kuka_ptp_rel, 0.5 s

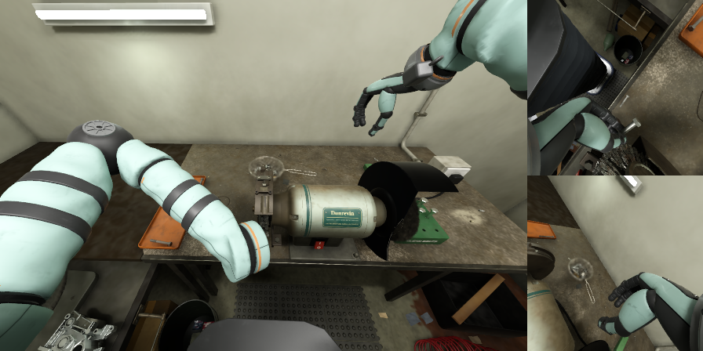R joints 82 72 -38 112 121 -110 77, 456 -205 373, 0 0 -100, 96 30 0, 28, tips 13 19 104, 18 60 106, 3 59 105. L joints 96 33 -95 136 87 -98 -28, 332 40 110, 87 -10 -48, 48 -4 88, 3, tips 12 -32 104, 18 -46 106, 3 -48 106. Torso joints 325. Base. Head 2 40. Camera 102 3 552, 73 2 -68, 3 -100 0

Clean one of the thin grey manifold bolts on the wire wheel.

R: GRIP(28.3)
L: GRIP(0.0)
